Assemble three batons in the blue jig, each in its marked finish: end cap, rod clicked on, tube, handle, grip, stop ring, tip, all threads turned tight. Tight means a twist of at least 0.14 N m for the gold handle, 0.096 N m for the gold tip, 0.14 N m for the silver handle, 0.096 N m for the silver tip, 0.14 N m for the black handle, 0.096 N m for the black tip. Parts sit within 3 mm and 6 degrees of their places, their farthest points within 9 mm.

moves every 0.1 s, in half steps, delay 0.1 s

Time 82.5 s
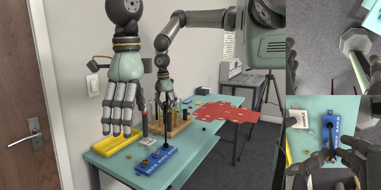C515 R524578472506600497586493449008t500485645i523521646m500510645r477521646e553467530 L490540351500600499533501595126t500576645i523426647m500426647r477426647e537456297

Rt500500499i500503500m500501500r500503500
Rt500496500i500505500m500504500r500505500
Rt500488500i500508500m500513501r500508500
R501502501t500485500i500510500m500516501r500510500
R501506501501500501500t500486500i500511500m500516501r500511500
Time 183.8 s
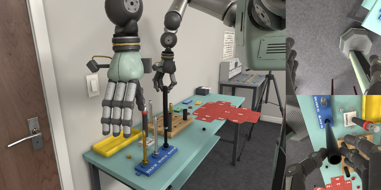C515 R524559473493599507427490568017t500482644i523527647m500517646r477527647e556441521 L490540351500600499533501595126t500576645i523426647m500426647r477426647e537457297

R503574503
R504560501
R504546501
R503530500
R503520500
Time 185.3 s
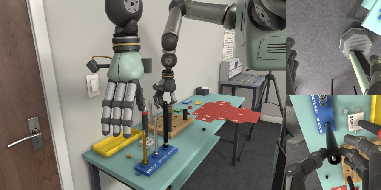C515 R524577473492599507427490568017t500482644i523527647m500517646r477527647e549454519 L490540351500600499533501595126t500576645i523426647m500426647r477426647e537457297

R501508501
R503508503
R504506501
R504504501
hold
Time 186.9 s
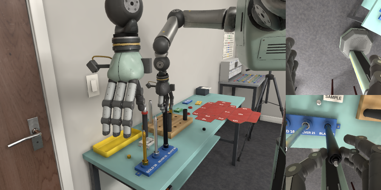C515 R523579473507599508564489576017t500482644i523527647m500517646r477527647e548469523 L490540351500600499533501595126t500576645i523426647m500426647r477426647e537457297

R503498506501616501500e513526524
R503500506500616500500
R503498506501614501500
R504500507501614501500
R506500506501616501500e524526532
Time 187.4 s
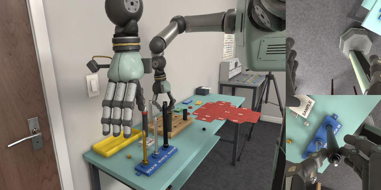C515 R523579474511599499597489479017t500482644i523527647m500517646r477527647e553477532 L490540351500600499533501595126t500576645i523426647m500426647r477426647e537457297

R506500506500616503500e528522534
R507500504500614503500e526526531
R509500503500616500500e524526527
R509500503500616500500e523524522
R507500501501616501500
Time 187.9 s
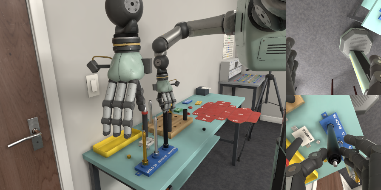C515 R524579475503599490526489404017t500482644i523527647m500517646r477527647e561483540 L490540351500600499533501595126t500576645i523426647m500426647r477426647e537457297

R508500500501614501500
R508500500501614501500
R507500499501614501500e501518499
R506500497501614501500
R503500497501614501500e484504485
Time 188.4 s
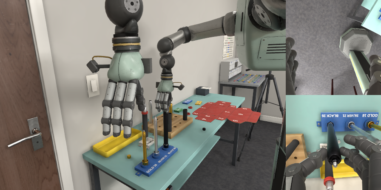C515 R525579474493599493427490432017t500482644i523527647m500517646r477527647e563489541 L490540351500600499533501595126t500576645i523426647m500426647r477426647e537457297

R504500496500608500500e480498480
R503498497500588500500e479482482
R504500499501564501500e477472480
R504500501501536501500e486478489
hold
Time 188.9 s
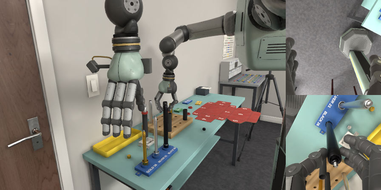C515 R525579474489599501401489507017t500482644i523527647m500517646r477527647e558484537 L490540351500600499533501595126t500576645i523426647m500426647r477426647e537457297

R503498503
hold
hold
Rt500499501m500481492e496488496
R503500500500502500500t500499500m500492498
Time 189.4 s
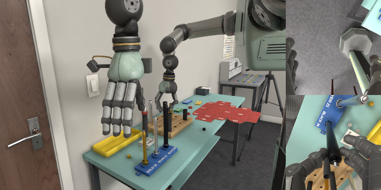C515 R525579474490599501401490507017t500482644i523527647m500517646r477527647e558483537 L490540351500600499533501595126t500576645i523426647m500426647r477426647e537457297

Rt500501500m500501500e494486494
Rt500503499i500501500r500501500
R501500501499498501500t500502499i500502500m500503500r500502500e499490499
R501500501499494501500t500500499
R503498503499478499500t500498499i500504500m500502500r500504500
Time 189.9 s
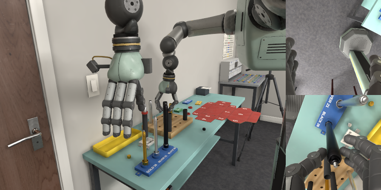C515 R525580474489599501401489506022t500480644i523528647m500519647r477528647e557480536 L490540351500600499533501595126t500576645i523426647m500426647r477426647e537457297

R504498501500454497500t500491500i500506500m500507500r500506500
R503500503500422497500t500490501i500504500m500510500r500504500
R500498503500396497500t500492501i500502500m500508500r500502500e504482507
R497498503501384496500i500499500m500504500r500499500
R497498500503382494500i500498500r500498500
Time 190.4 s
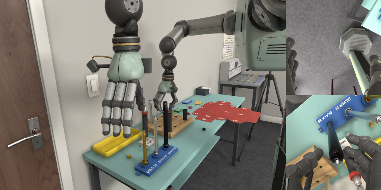C515 R524579474493600495417492444040t500471645i523533647m500528647r477533647e558477538 L490540351500600499533501595126t500576645i523426647m500426647r477426647e537457297

R501500499504382496500i500497500r500497500
R503498500506382497500i500497500r500497500
R504498501507380499500
R504498501506384500500
R504498501504384501500i500499500r500499500e484472476
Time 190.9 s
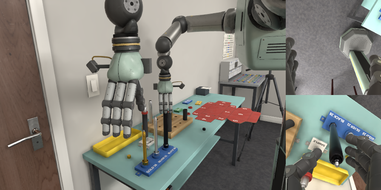C515 R524580474500600498514498401041t500470645i523529647m500529647r477529647e554472533 L490540351500600499533501595126t500576645i523426647m500426647r477426647e537457297

R503498503504384501500
R501498501501382501500
R503500500500382500500e493474484
R504498501500382500500
R503498503500384500500
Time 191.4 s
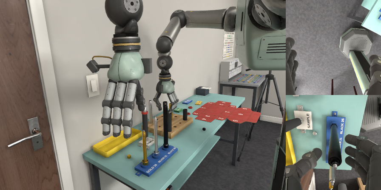C515 R524580474500600500595500468041t500470645i523529647m500529647r477529647e552464528 L490540351500600499533501595126t500576645i523426647m500426647r477426647e537457297

R503498500499384499500e494472483
R504498501499382499500
R501498501500382500500
R501500501500382500500
R503498503500382500500
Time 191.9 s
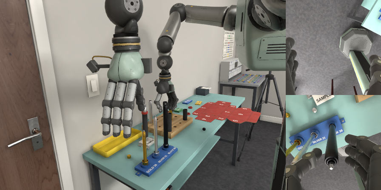C515 R524580474500600500571500570041t500470645i523529647m500529647r477529647e551457524 L490540351500600499533501595126t500576645i523426647m500426647r477426647e537457297

R504498501499384499500e500498500
R503498500499384499500
R503500503500386500500e500512506
R501498501500408500500e503528517
R504500501500438500500
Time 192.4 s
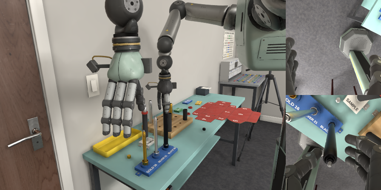C515 R524580474500600500472500596041t500470645i523529647m500529647r477529647e551459525 L490540351500600499533501595126t500576645i523426647m500426647r477426647e537457297

R503500503500468500500e500506503
R501498501500490500500
R503498500
hold
Rt500502500i500498500m500498500r500498500
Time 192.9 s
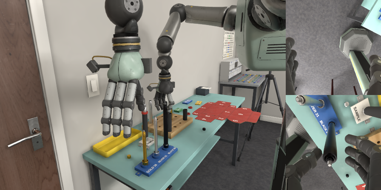C515 R524580474500600500453500588041t500470645i523529647m500529647r477529647e551459525 L490540351500600499533501595126t500576645i523426647m500426647r477426647e537457297

R504498496t500505500i500495500m500495500r500495500
R504498490t500508500i500491500m500491500r500491500
R504498493t500511500i500489500m500489500r500489500
R504498499500502500500i500492500m500492500r500492500
R501498501500520500500t500509497i500495498m500495498r500495498
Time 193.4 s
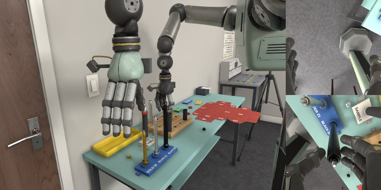C515 R524579472500600500454500589022t500479645i523518647m500519647r477518647e551460524 L490540351500600499533501595126t500576645i523426647m500426647r477426647e537457297

R501498501500544500500t500520491i500491496m500490496r500491496
R501498501500574500500t500530483i500485493m500482492r500485493
R501498501500598503500t500529483i500486494m500479491r500486494
R501498501500608503500t500526485i500489496m500473490r500489496
R501498501500610500500t500522488i500494499m500468488r500494499
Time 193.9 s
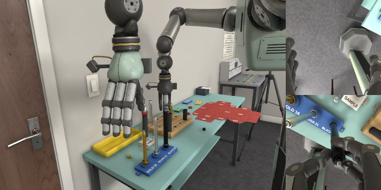C515 R524580473500600500524500597016t500491641i523502640m500525647r477502640e552465528 L490540351500600499533501595126t500576645i523426647m500426647r477426647e537457297

R501498501500612500500
R501498501500612503500i500498500m500466487r500498500e504520510
R501498501500610503500t500519489i500499500r500499500
R503498503499610501500t500517491i500501501m500467488r500501501
R501498504499610501500t500515493i500502502m500470490r500502502
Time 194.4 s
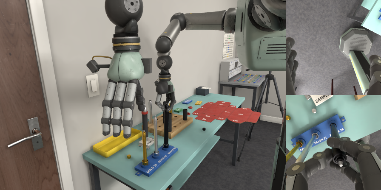C515 R524579473501600500596499528016t500491641i523499640m500525648r477499640e553472531 L490540351500600499533501595126t500576645i523426647m500426647r477426647e537457297

R501498504501610501500t500513494i500503502m500473491r500503502
R503500503501610501500t500512495i500503502m500476493r500503502e503520506
R504500501500610503500t500509497i500504502m500478494r500504502
R506500503501610501500t500506498i500505502m500480494r500505502
R506500503501612501500t500504499i500505502m500481495r500505502e500502500
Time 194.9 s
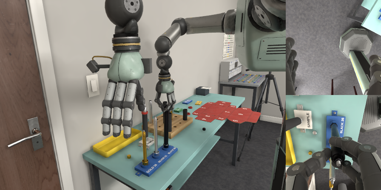C515 R524579473501600500573500432017t500488644i523504643m500523648r477504643e554478533 L490540351500600499533501595126t500576645i523426647m500426647r477426647e537457297

R504502504501612501500t500503499i500505502m500483495r500505502e497492497
R504502501501612501500t500502499i500505502m500485496r500505502
R506502500500610500500t500502499m500487496e500500500
R504502501499610501500i500503501m500487496r500503501e499494499 Le497500503
R506500503501610501500t500506498i500501500m500485495r500501500
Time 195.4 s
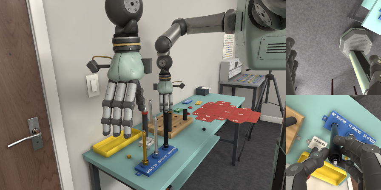C515 R524579473500600500477500403018t500484645i523510645m500520647r477510645e554476533 L490540351500600499533501595126t500576645i523426647m500426647r477426647e537457297

R506500500501610501500t500510496i500498499m500484494r500498499e499502499
R506502500501610501500t500513495i500496498m500483494r500496498e497496497 Le497496503
R504500501501612501500t500514495m500482494
R503500500499610501500t500514494i500497499m500481493r500497499
R503502500499606501500e499506501
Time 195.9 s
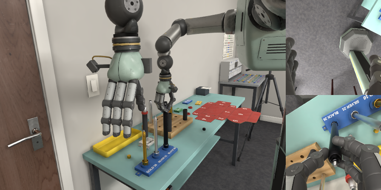C515 R525579473500600500404500471017t500485644i523507644m500520648r477507644e555479534 L490540351500600499533501595126t500576645i523426647m500426647r477426647e537457297

R504500501501584501500t500513495e493486493
R503500500501558501500t500511496m500483494
R503502500500530500500t500510496i500501500r500501500
Rt500510497i500501501m500484495r500501501
R504500501500502500500t500509497m500483494
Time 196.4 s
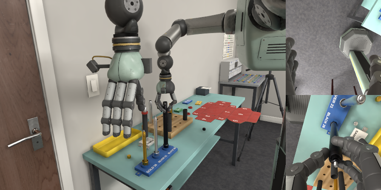C515 R525579473500600501402500518018t500485644i523506644m500520648r477506644e554478533 L490540351500600499533501595126t500576645i523426647m500426647r477426647e537457297

Ri500501501m500482494r500501501
Rt500508497i500501500m500485495r500501500
Rt500506498i500501500m500489496r500501500
Rt500502499m500496499
R501500501500500500500t500499500m500501500
hold
R503500503500494500500t500499500i500501500r500501500
R503500503500476500500t500499500m500501500
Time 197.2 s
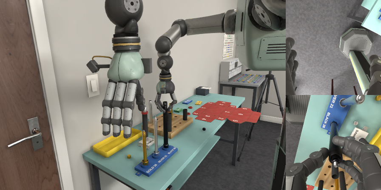C515 R525580473500600501402500518021t500483645i523508644m500522648r477508644e554478533 L490540351500600499533501595126t500576645i523426647m500426647r477426647e537457298

R503500503500454500500t500497500i500503500m500503500r500503500e496488499
R501498501499424499500t500493500i500510501m500506499r500510501
R500498500499398499500t500490500i500514502m500506499r500514502e493476490
R500498500499388499500t500493500i500512502m500503499r500512502
R500498500500384500500i500508501m500499500r500508501
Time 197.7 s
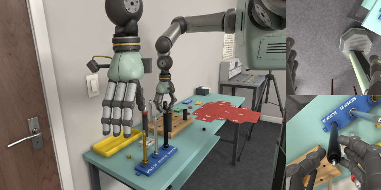C515 R524580473501600500417501445035t500475645i523520646m500528647r477520646e553473531 L490540351500600499533501595126t500576645i523426647m500426647r477426647e537457297

R503498500500386500500e496478493
R504500501499386499500m500497500
R503498500499384499500e494474489
R503498500499384499500
R503498503500386500500e494470486
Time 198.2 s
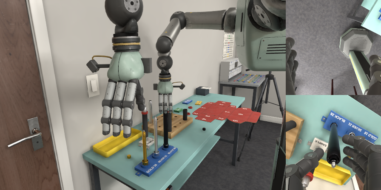C515 R524580473501600500521500402034t500474645i523524646m500525647r477524646e552467529 L490540351500600499533501595126t500576645i523426647m500426647r477426647e537457297

R503500503500386500500
R503498500499384499500
R503498500499384499500e494474483
R503498503500386500500
R503498503500386500500e497486492
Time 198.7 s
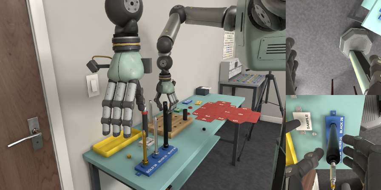C515 R524580473500600500593500463034t500474645i523524646m500525647r477524646e551460524 L490540351500600499533501595126t500576645i523426647m500426647r477426647e537457297

R504500501499386499500e499500499
R504500501499386499500
R503498503500384500500e499502499
R501498501500384500500
R503500500499384499500e500506503
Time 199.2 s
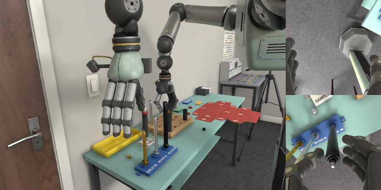C515 R524580473500600500576499565034t500474645i523524646m500525647r477524646e550459524 L490540351500600499533501595126t500576645i523426647m500426647r477426647e537457297

R503498500499386499500
R504498501500386500500e500506503
R501498501500390500500
R503500503499410499500
R501498501500438500500e500500500
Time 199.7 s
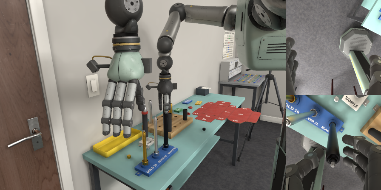C515 R524580473501600500487500599034t500474645i523524646m500525647r477524646e550458523 L490540351500600499533501595126t500576645i523426647m500426647r477426647e537457297

R503498500500468500500
R504500501500490500500
hold
hold
R503498500t500502500i500499500m500498500r500499500
R504498499t500505500i500495500m500494500r500495500
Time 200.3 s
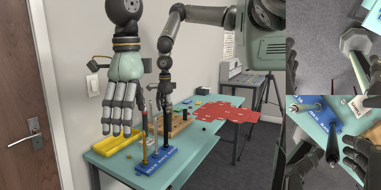C515 R524580473500600501472500596033t500474645i523524646m500525647r477524646e550459524 L490540351500600499533501595126t500576645i523426647m500426647r477426647e537457297

Rt500508500i500492500m500491500r500492500
R503498500500504500500t500507500i500494500m500494500r500494500
R503498500499522501500i500495500m500494500r500496500
R501498501499544501500t500499500i500496500m500499499r500496500
R501498501500574500500t500513495i500494498m500491497r500494498
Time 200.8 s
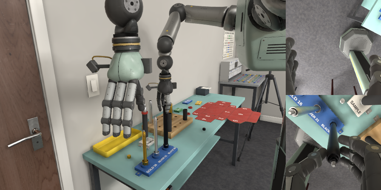C515 R524580473500600500489500599021t500480645i523516646m500518647r477516646e551460525 L490540351500600499533501595126t500576645i523426647m500426647r477426647e537457297

R500500503501600501500t500526487i500488495m500484493r500488495
R501500501501612501500t500535480i500484493m500479491r500484493
R501498501501612501500t500530482m500476490e501524510
R500498503499612501500t500526485i500492497m500469488r500492497
R500498503500612503500t500521488i500497499m500466487
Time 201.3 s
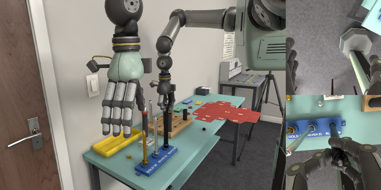C515 R524580473501600500584499553016t500491641i523499639m500525648r477499639e552467529 L490540351500600499533501595126t500576645i523426647m500426647r477426647e537457297

R503498503500612503500t500518490i500500501m500469489r500500501e506522511
R503498503500612503500t500515493i500503502m500473492r500503502
R503498503500612503500t500513494i500504502m500474492r500504502
R503498503500614503500t500510495i500505502m500476493r500505502
R503498503500612503500t500508497i500505503m500478494r500505503e506522508
